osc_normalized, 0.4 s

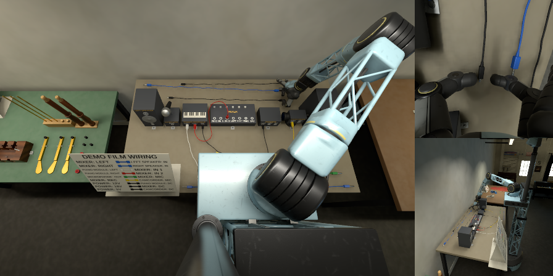R 706 -309 32, 18 12 -98, 98 0 18, 23, tips 0 -25 158, 30 124 157, 0 22 160, -30 125 157. Base. Head 0 69. Camera -5 202 1114, 36 0 -93, 0 -100 0

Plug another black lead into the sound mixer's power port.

[0.010, 0.008, 0.113, -0.314, 0.035, -0.044, 0.70, 0.000, 0.000, 0.000, 0.000, 0.000, 0.000, 0.000, 0.000, 0.000, 0.000, 0.000, 0.000, 0.000, 0.000, 0.000, 0.000, 0.000]
